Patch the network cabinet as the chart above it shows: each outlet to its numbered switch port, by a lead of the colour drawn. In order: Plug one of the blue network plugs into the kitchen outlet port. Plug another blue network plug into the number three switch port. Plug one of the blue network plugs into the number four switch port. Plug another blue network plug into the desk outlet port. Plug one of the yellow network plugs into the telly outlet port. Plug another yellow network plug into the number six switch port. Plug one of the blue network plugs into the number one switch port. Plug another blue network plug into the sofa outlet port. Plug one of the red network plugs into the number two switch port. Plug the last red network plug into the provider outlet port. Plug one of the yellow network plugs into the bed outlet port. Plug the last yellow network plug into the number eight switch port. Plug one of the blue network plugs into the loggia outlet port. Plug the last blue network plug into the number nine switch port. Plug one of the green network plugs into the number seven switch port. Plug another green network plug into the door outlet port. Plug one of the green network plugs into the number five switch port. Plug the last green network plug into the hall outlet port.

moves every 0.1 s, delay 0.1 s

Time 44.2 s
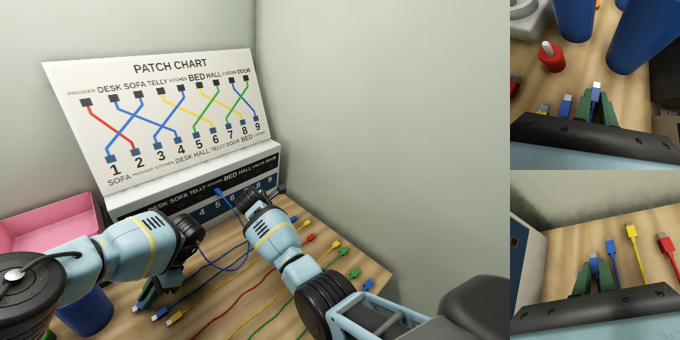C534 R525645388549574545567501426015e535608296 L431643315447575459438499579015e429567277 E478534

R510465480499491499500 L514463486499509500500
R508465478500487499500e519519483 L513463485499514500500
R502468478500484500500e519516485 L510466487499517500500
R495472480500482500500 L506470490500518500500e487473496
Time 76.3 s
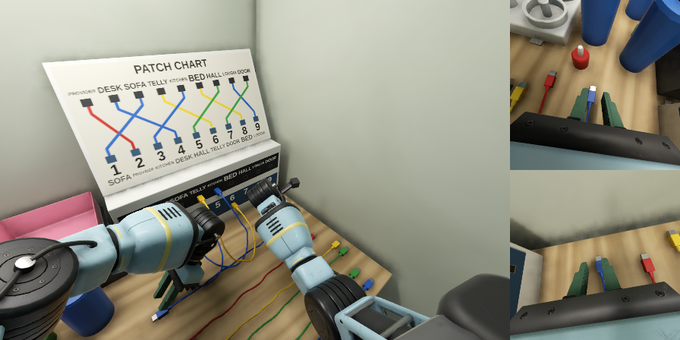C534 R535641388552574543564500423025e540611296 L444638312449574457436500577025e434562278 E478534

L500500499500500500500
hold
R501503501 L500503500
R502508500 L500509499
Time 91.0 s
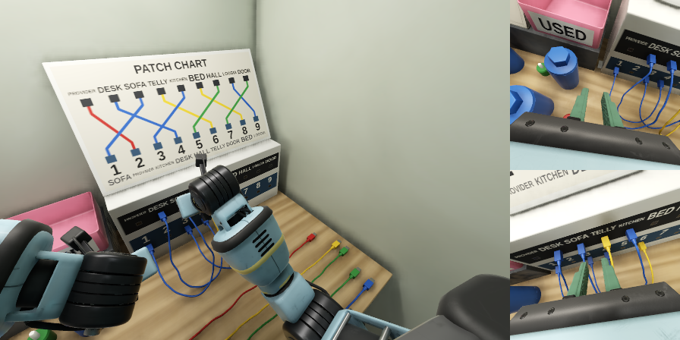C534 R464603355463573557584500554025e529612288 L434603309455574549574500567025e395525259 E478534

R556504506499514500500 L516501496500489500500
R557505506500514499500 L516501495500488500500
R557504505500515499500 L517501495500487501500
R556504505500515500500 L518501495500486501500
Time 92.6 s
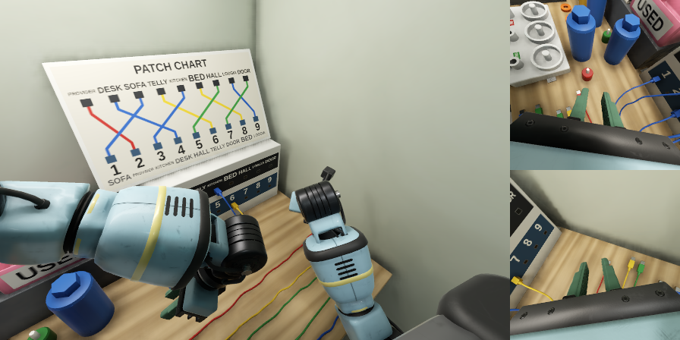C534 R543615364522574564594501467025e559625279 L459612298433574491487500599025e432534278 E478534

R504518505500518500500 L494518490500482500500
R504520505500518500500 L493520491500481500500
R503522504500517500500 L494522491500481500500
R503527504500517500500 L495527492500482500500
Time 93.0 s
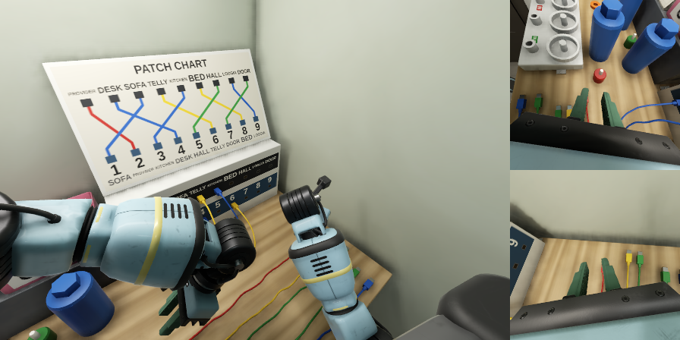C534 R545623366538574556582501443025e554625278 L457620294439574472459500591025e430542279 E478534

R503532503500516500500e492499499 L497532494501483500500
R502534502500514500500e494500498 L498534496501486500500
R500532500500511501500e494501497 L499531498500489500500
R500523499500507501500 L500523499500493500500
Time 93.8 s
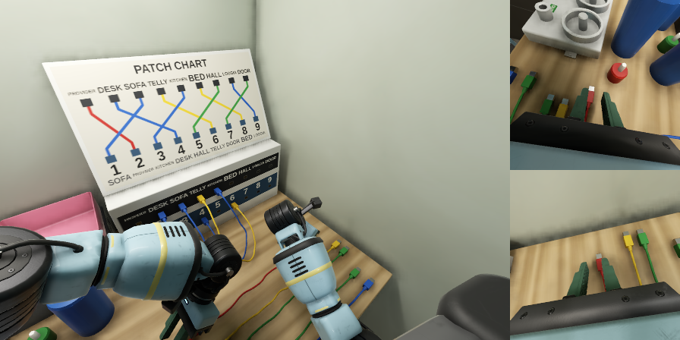C534 R546641367551574543564501423025e548625277 L455638291448574457436500577025e429557278 E478534

hold
R501504499 L500505499
R503509499 L501511498
R504513499499500499500 L501515498
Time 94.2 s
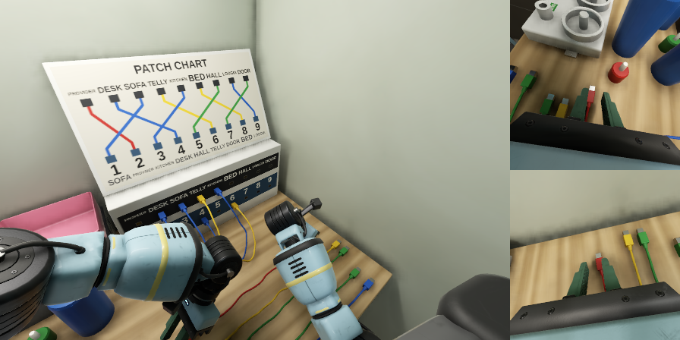C534 R546643367551574544564501423025e549625277 L455640291448574457435500576025e430558278 E478534

R503512498 L501514499
R503512498 L501514498500500499500
R503510499 L501513498
R502506499 L500508499
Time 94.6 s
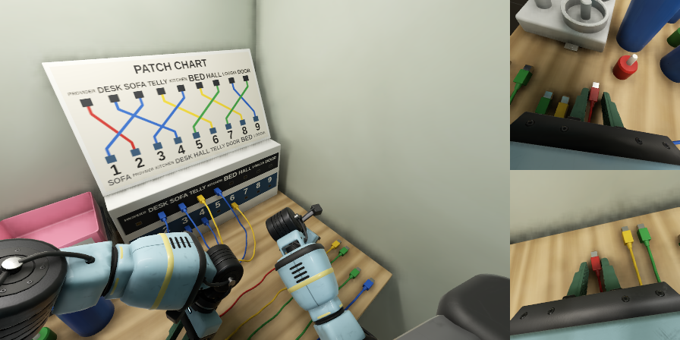C534 R548648366551574543564500423025e550626275 L456646290449574456435501576025e431562278 E478534

hold
hold
hold
R500500500500500500475 L500500500501499500475
hold
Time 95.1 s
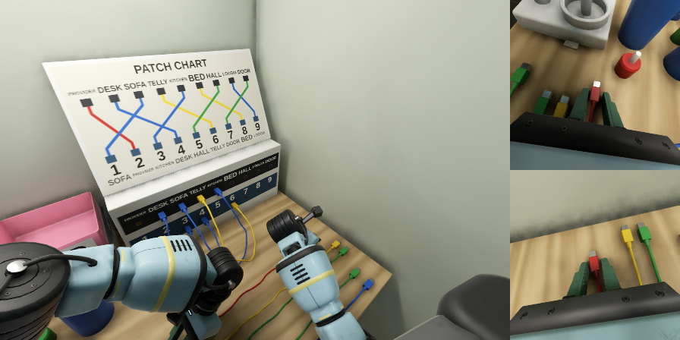C534 R548649366551574543564500423025e550626274 L456647290449574457435500576025e431564278 E478534

L500500500500500500500
hold
R500494500500499500500 L501493500500501500500
R500482498500498500500 L502481499500502500500
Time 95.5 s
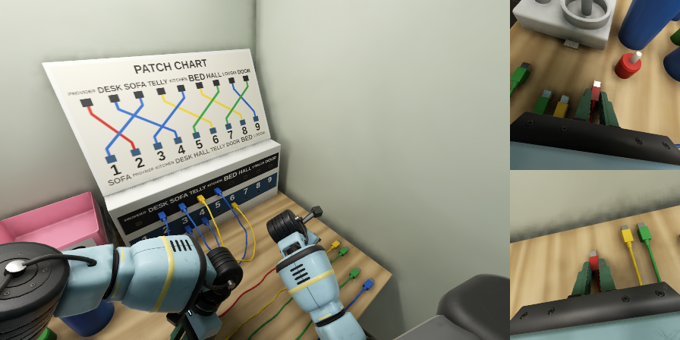C534 R548649366551574543564500423015e550626274 L456647290449574457435500576015e431563278 E478534

R500469497500496500500 L503469498500504500500
R500462496500495500500 L503461498500505500500
R498460494500492500500 L502459499500508500500e498467501
R494461492500488500500 L500460500500512500500
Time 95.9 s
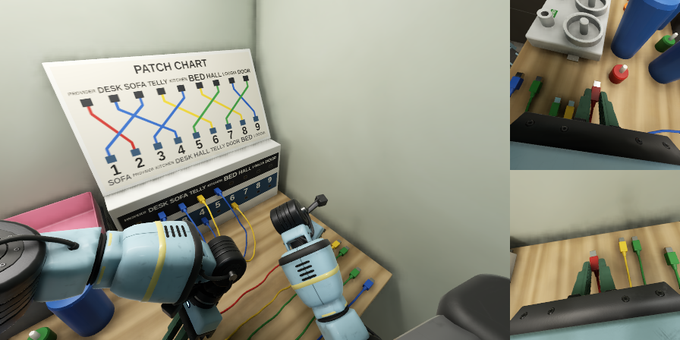C534 R548635365548574547569500428015e551626275 L457633290447575461441500580015e429555279 E478534

R490466491500485499500 L498465501499516500500
R488473491500483499500e508501502 L496472502499517501500
R486478492500483500500e509501502 L495477504500518501500
R486481492500483500500 L495480504500518500500
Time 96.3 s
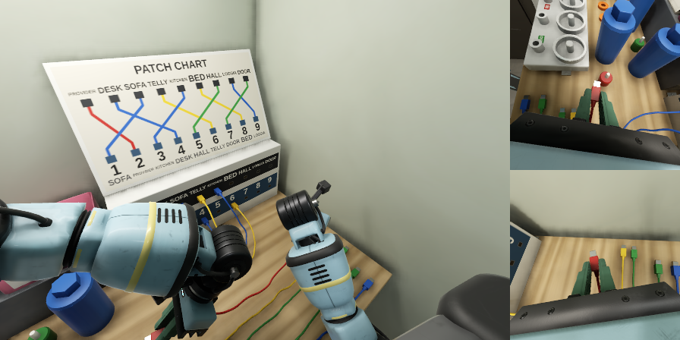C534 R543621361536574557584500446015e553626276 L456619290438574474461500592015e428542278 E478534

R485482492500483500500 L495481505500518500500
R484484492499483500500 L494483505500518500500
R482485493500484500500 L494485507500517500500
R480487494500484500500 L493487510500517500500
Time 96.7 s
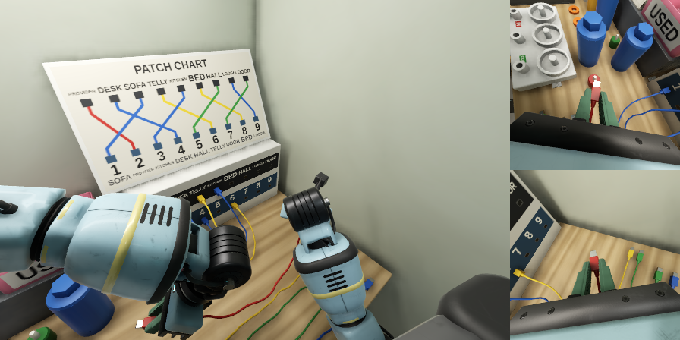C534 R536613357521574563595500469015e555626276 L454611292434574492488499599015e426534277 E478534

R477489495500484500500 L493488513500518500500
R474490497500484500500 L492489515500518500500
R472491498500484500500 L491491517500518500500
R470493498500484500500 L490493520500518500500
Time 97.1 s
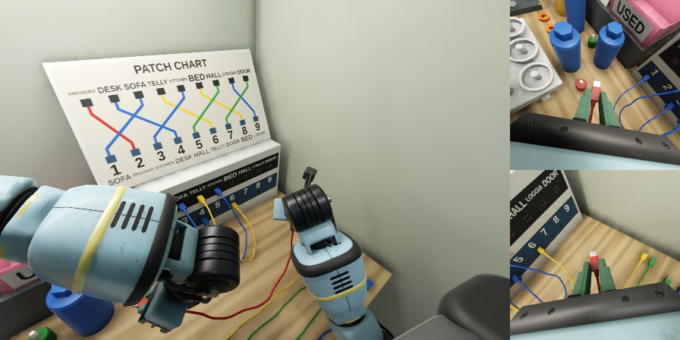C534 R526609356505574567600500493015e555625278 L451606298434574510515500599015e423528274 E478534

R468494499500484500500 L490494522500518500500
R466496500500484500500 L490496524500518500500
R465497501500484501500 L489497526500518500500
R463497501500485501500 L489498528500518500500
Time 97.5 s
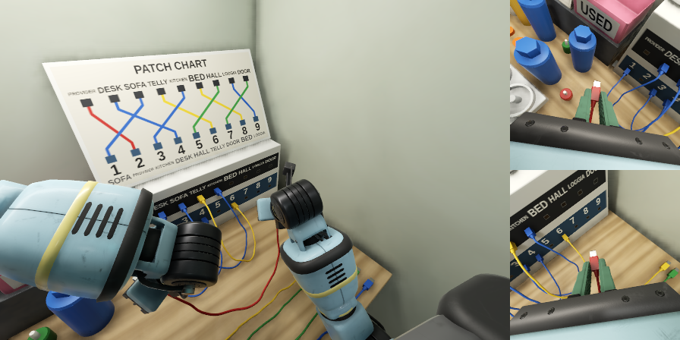C534 R512606355489574566598499517015e551624280 L446604308439574528541500591015e418524271 E478534

R462497502500485500500 L489498529500518499500
R462498502500484500500 L488498529500518499500
R462498502500484500500 L487499530500518500500e484496491
R461498503500484500500 L487500531501518500500e486498492
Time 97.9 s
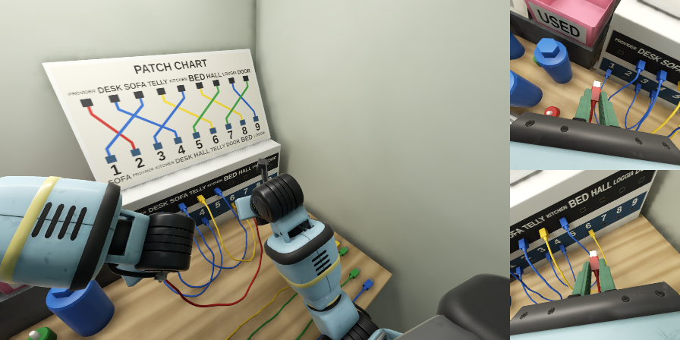C534 R495606356474575561592500540015e546621283 L441603321449574543564500577015e411522268 E478534

R465498505500484500500 L485503531501515500500
R472498508500486501500 L481508532500511499500
R482499507500490501500 L480510529500506499500
R492500504500494500500 L483508523
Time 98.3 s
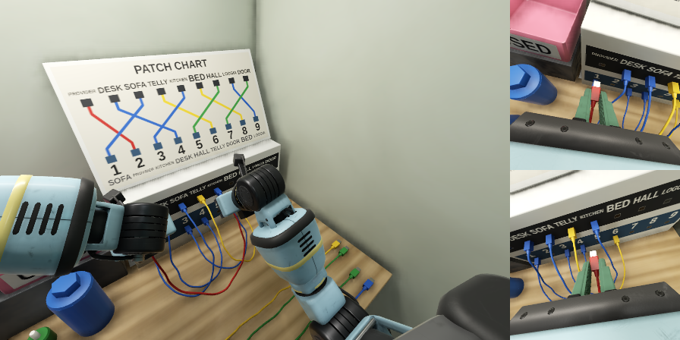C534 R482605359461575554581500559015e542617288 L434605335458574552578500562015e405524265 E478534

R498500502 L489506514
L495503506
hold
hold
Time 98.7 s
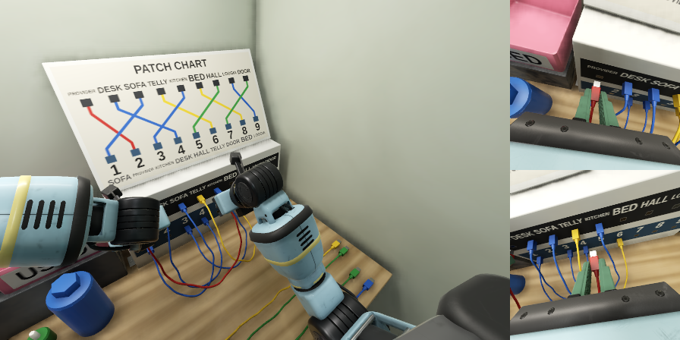C534 R480605359459575552579500561015e541616289 L430607340459574553579499562015e403527266 E478534

hold
L501500502500501500500
L501501504
L500501504
L498500504
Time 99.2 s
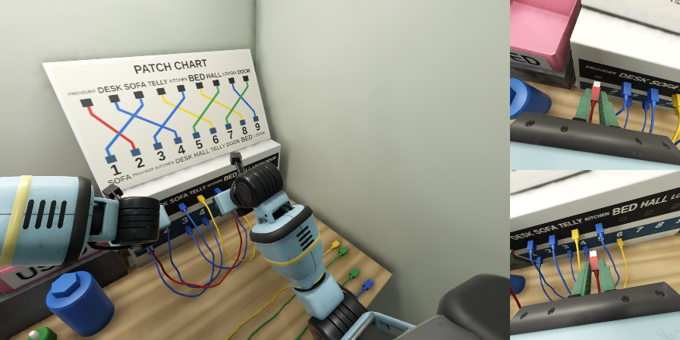C534 R480605359459575553579500561015e541616289 L430607341459574553579499561015e404527266 E478534

L496500505
L495500506
L494500507
L494500508
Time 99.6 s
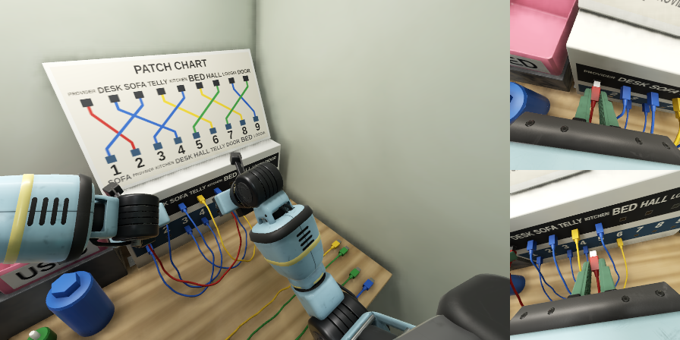C534 R480605359459575552579500561015e541616289 L429607343459574553579499561015e404528266 E478534

hold
L497500504
hold
hold
L495501506
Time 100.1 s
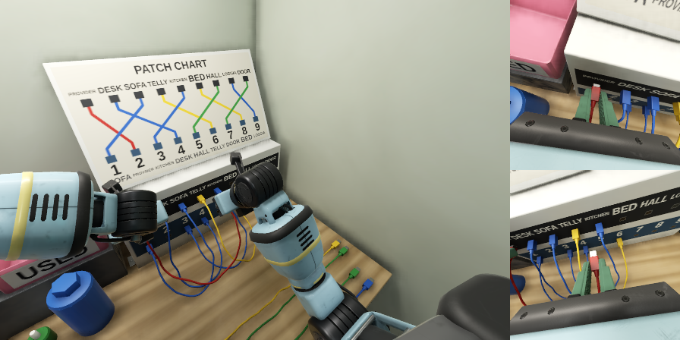C534 R480605359459575553579500561015e541616290 L427607344459575553579500561015e403529267 E478534

L493501509
L493501510
L492501510
hold
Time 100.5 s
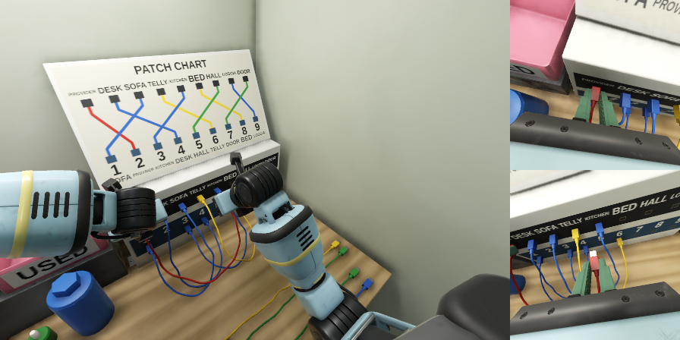C534 R480605360459575553579500561015e541616290 L426607346460575553579500561015e403529267 E478534

L495501507
L498500502
L502500497
L503500496
L503499497
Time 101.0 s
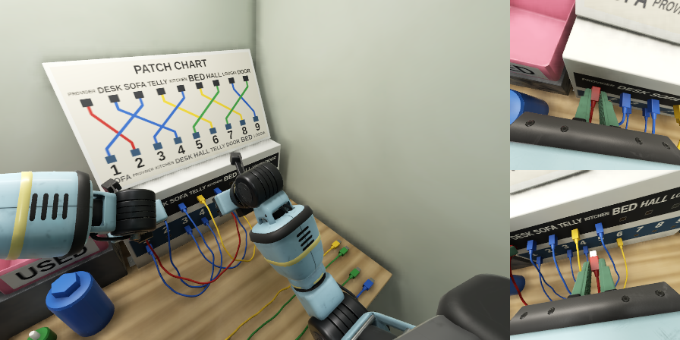C534 R480605359459575552579500561015e542616289 L427607345459574553579499561015e403529266 E478534

L501500499
L499500502
hold
hold
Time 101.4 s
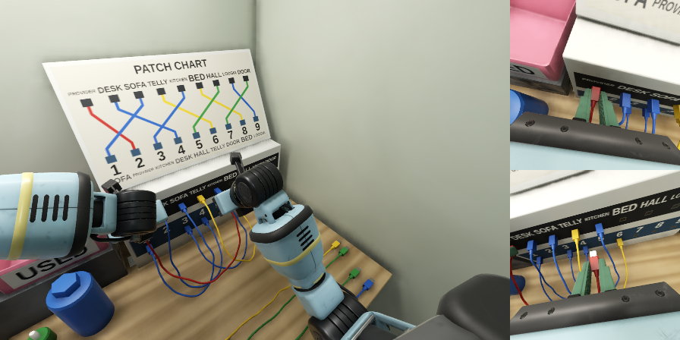C534 R480605359459575553579500561015e541616290 L427607345459574553579499561015e403529266 E478534

hold
L499500502500500500510
hold
hold
hold
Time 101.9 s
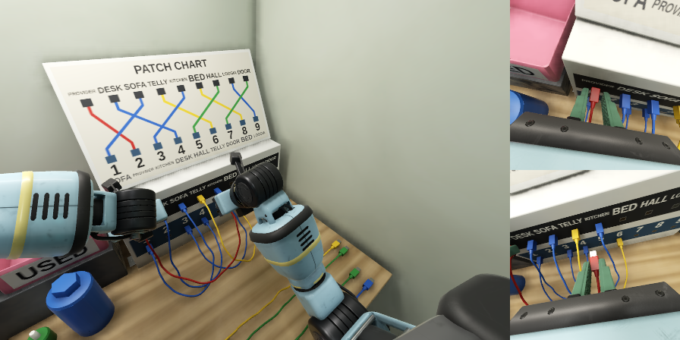C534 R480605359459575552579500561015e541616289 L426607346459574553579499561025e403529266 E478534

L502495496
L507487490
R496499498 L509482480e498481492
R490500494 L508482469
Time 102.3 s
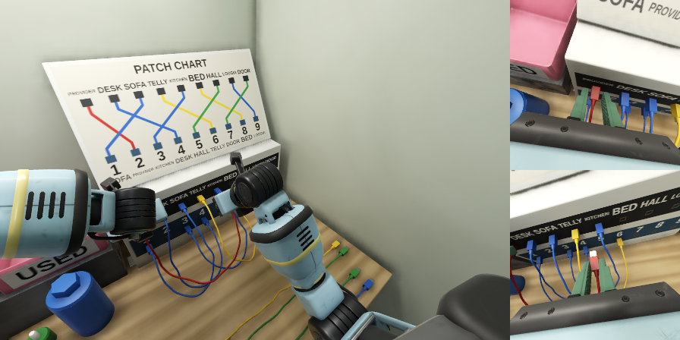C534 R480605359459575552579500561015e541616289 L428605344459574553579499561025e403527265 E478534

R482500489 L499484462
R473501483 L487489458499500500500
R466500480501500500500 L479492458
R461500477 L477493461
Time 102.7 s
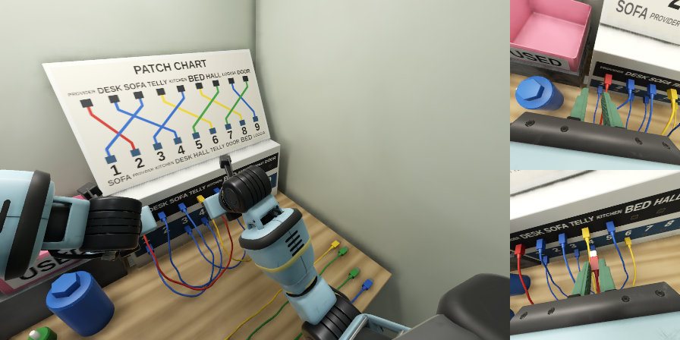C534 R473605355459575553579500561015e537616288 L427598329459574553579500561025e397519258 E478534

R461505478 L481495467
R463513484 L486496475e479503479
R470525493 L491498485e483509486
R480533502 L496500493
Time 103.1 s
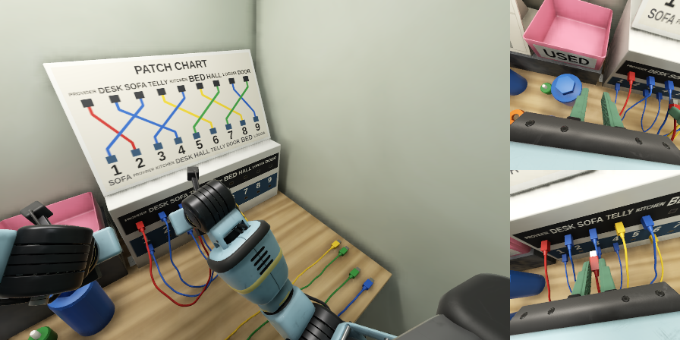C534 R456608346459574553579499561015e528615283 L419595314459574553579500561025e386517247 E478534

R487536508500500501500 L499498499
R491537509 L500500500
R490532507
R487527503
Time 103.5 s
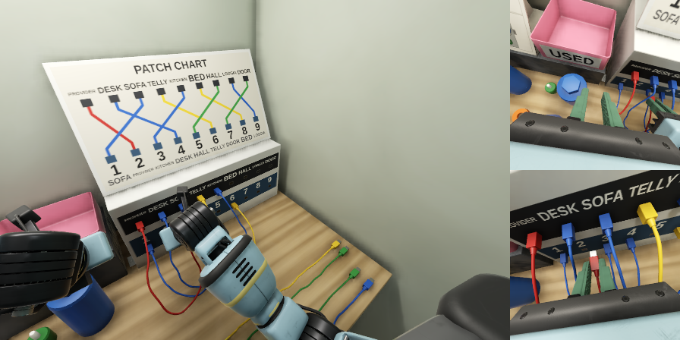C534 R450621348459574553579500561015e528617280 L418595312459574553579500561025e384518245 E478534

R484521499
R483516497
R486510497
hold
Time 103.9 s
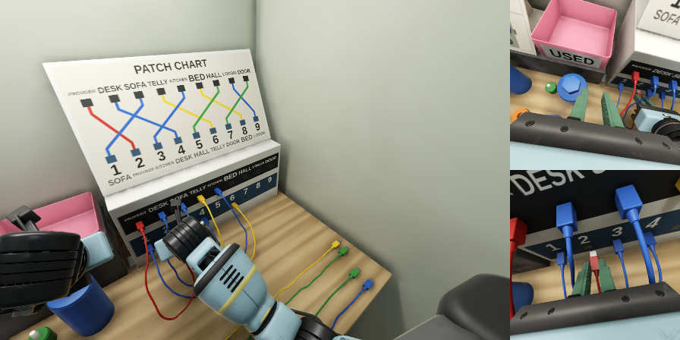C534 R443632349459574553579500561015e525616278 L418595312459574553579500561025e384518245 E478534

hold
hold
hold
hold
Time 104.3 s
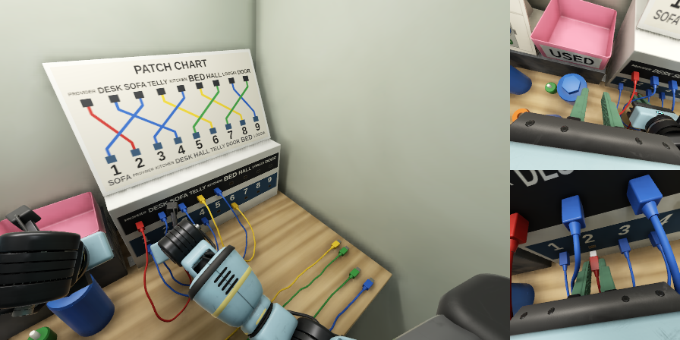C534 R441633348459574553579500561015e524616278 L418595312459574553579500561025e384518245 E478534

hold
hold
hold
R498500502499500499500e501497507
R496500504e500494512
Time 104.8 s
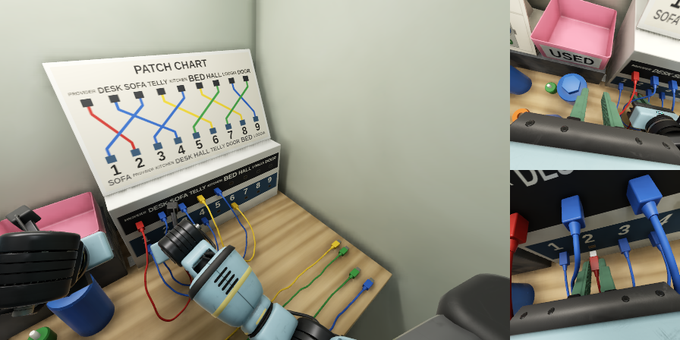C534 R441633348459574553579500561015e524616278 L418595312459574553579500561025e384518245 E478534

R495500507e499493512
R495500508e499493511
R495500507e497493509
R494501507
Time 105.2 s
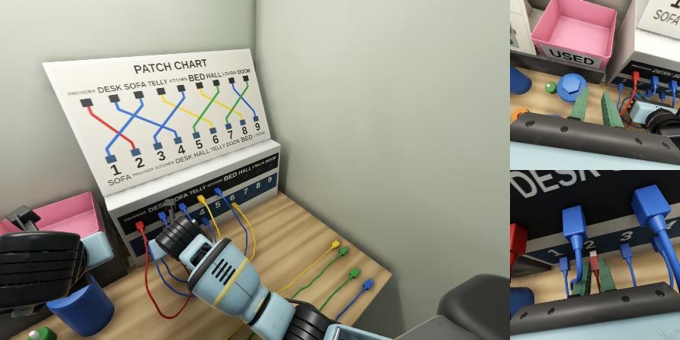C534 R439633350460575553579500561015e524613283 L418595312459574553579500561025e384518245 E478534

R495501506
hold
hold
R495501506
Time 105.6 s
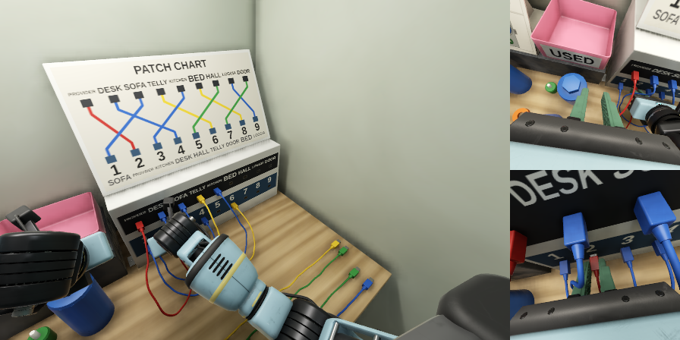C534 R438633352460575552579500561015e523612284 L418595312459574553579500561025e384518245 E478534

R493501509
R493501510
R494501508
R493502509
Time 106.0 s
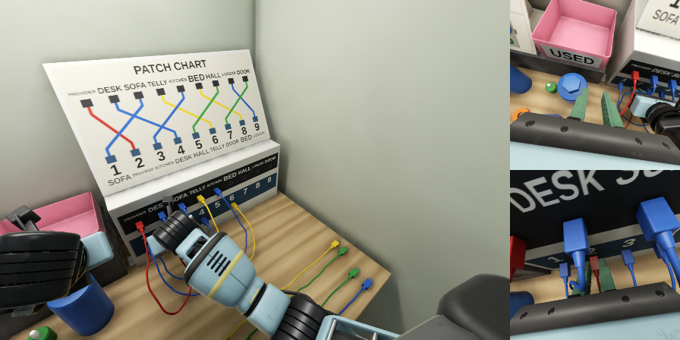C534 R437633353460576552579500561015e522611285 L418595312459574553579500561025e383518245 E478534

R494501508
R498501503
R502500498
R502500497
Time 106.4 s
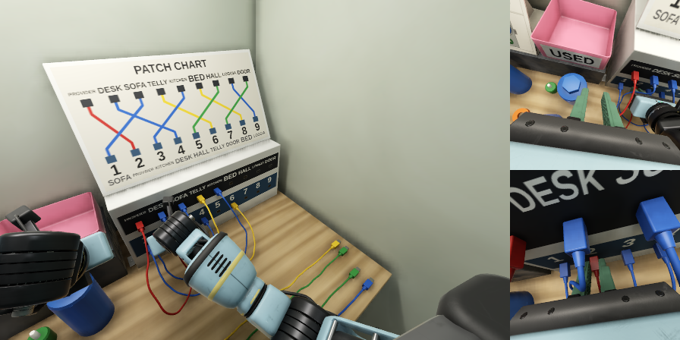C534 R438633353460575552579500561015e523611285 L418595312459574553579500561025e384518245 E478534

hold
R499500500
R498500502
R498500503
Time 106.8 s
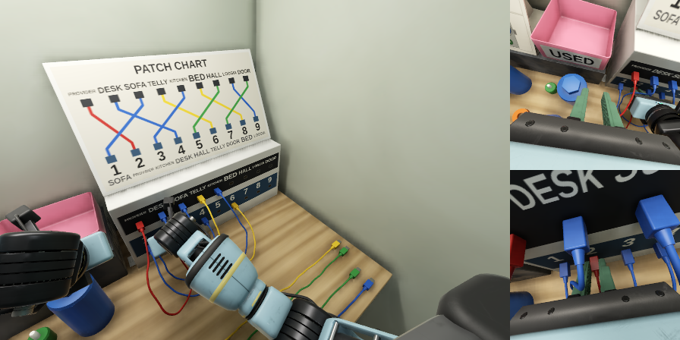C534 R438633353460575553579500561015e523612284 L418595312459574553579500561025e384518245 E478534

hold
hold
R498500502500500500510
hold
hold
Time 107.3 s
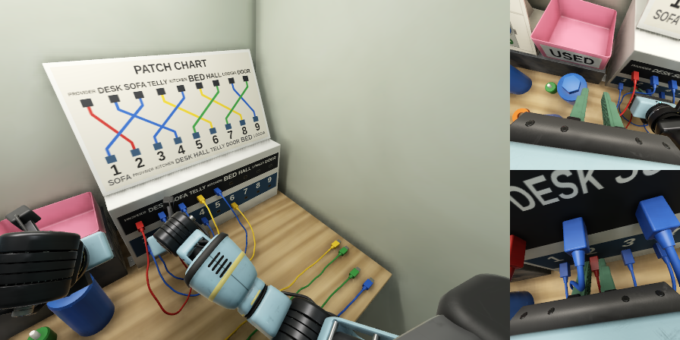C534 R438633353460575552579500561016e523611285 L418595312459574553579500561025e384518245 E478534

hold
R502495498
R506486494501500500500
R510475490501500501500
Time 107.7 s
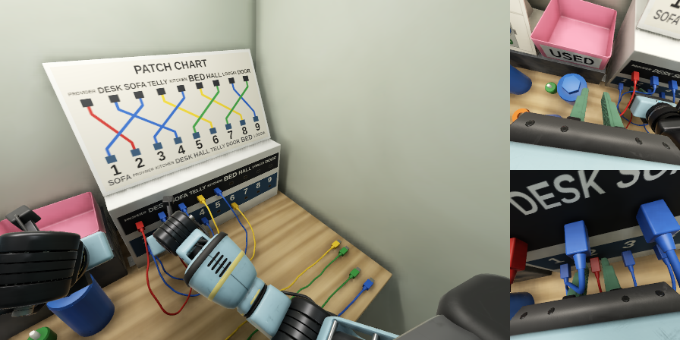C534 R438632353460575553579500561025e523611284 L418595312459574553579500561025e384518245 E478534

R515467488
R521462488500501500500 L501500500500499500500
R528462489500502500500 L503501500500498500500
R536467494500505500500 L508502499500497500500
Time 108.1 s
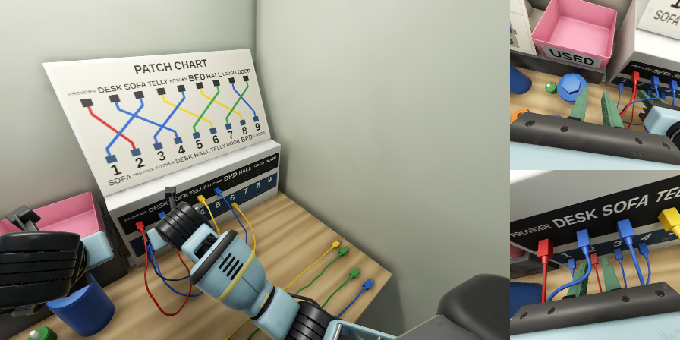C534 R444619348459574554579500561025e526613284 L418595312459574553579500562025e384518245 E478534

R545476501499508500500 L513502498500494500500
R550485506499510500500 L518503498500492500500
R553493509500511500500e525509503 L520504498500491500500
R554498511500512499500 L521505497500491501500
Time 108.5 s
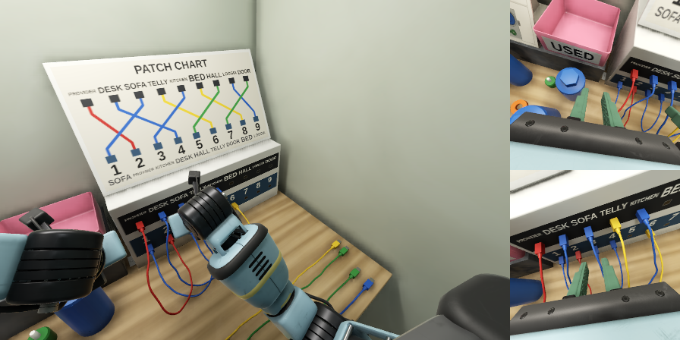C534 R462608347464574557585500553025e532616284 L423596312455574549574500568025e389519251 E478534

R554500513499513499500 L522504497500490501500
R553500513500513500500 L523504497500490500500
R553500513500512500500 L524504498500489500500
R553500512500512500500 L525506497500489500500
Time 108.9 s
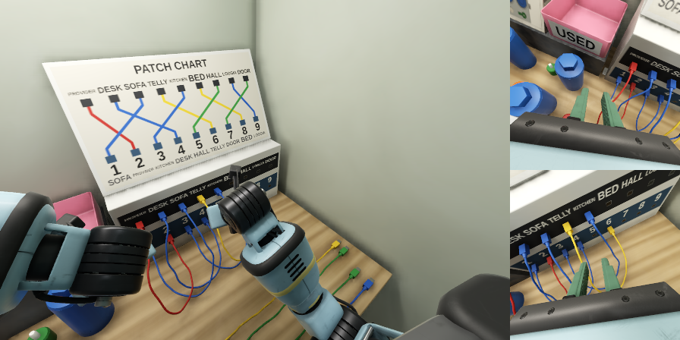C534 R485607352476574563593500536025e543620284 L433598310448574542563500578025e399520260 E478534

R553500512500512500500 L526505497500488500500
R553500513500513500500 L527506497500487500500
R552500513500513499500 L530505497500487500500
R552500512500512499500 L531506497500487500500
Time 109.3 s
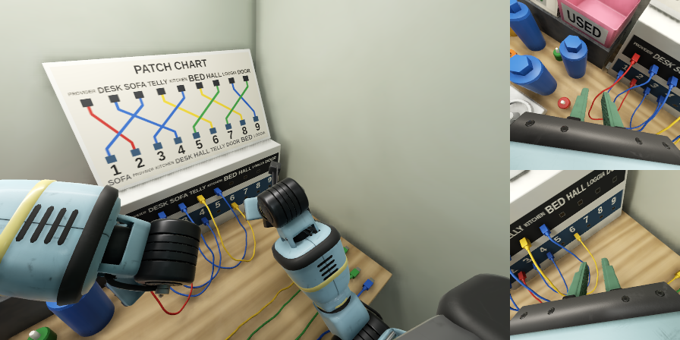C534 R508607358487574566598501519025e553622284 L444600309441574532547500588025e412524269 E478534

R553500512500512500500 L532506497500486500500e536510515
R553501512500512500500 L532507496500486500500e539505512
R552500512500512500500 L532506496500486500500e541501509
R546500510500511500500 L528505497500487500500e535503507
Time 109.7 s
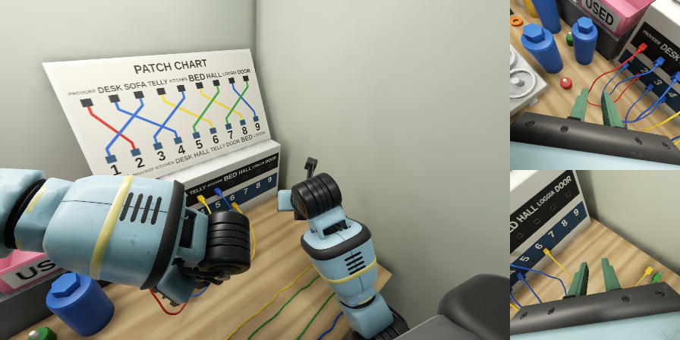C534 R531607363499574567600500501025e562623284 L458603307436574519528500596025e427528275 E478534

R536500508500509500500e516498502 L522505498500490500500
R523499505500506500500 L514503498500494500500
R510499503 L506500499500497500500
hold
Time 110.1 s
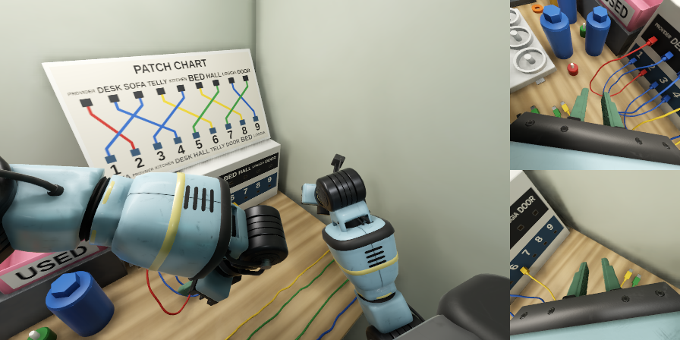C534 R547607367508574567599501488025e569622284 L468605306434574509513500599025e439530278 E478534

hold
hold
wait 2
R496500499 L497500499 B501499498
R491500499500499500500 L494500496500499500500 B501497495
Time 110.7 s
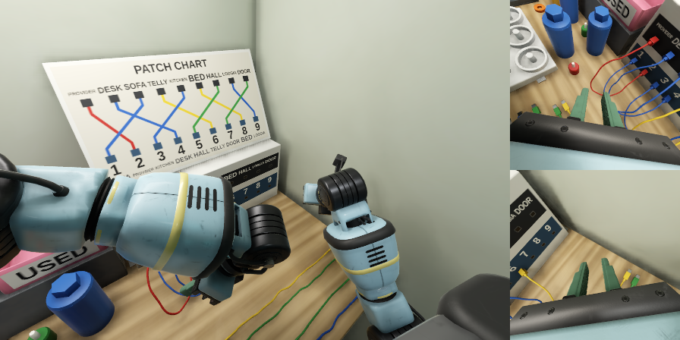C534 R547607367508574567599500487025e569622284 L468605306434574508512500599025e439530278 E478534

R487500500500498500500 L490501494500498500500 B502496492
R483500499500497500500 L488501492500497500500 B502494488
R477500498500497500500 L484500490500497500500 B503492485
R474500497500497500500 L482500488500497500500 B503491483
